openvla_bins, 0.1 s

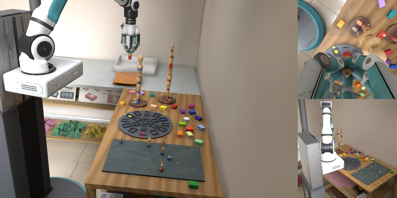R -108 -282 1650, -5 92 39, 92 20 -34, 11, tips 0 -14 146, 12 -4 146, 8 11 146, -8 11 146, -13 -4 146. Base. Camera 790, 6 -91 -41

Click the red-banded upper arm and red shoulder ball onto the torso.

137 122 142 128 128 128 0 128 128 128 128 128 128 128 128 128 128 128 128 128 128 128 128 128 128
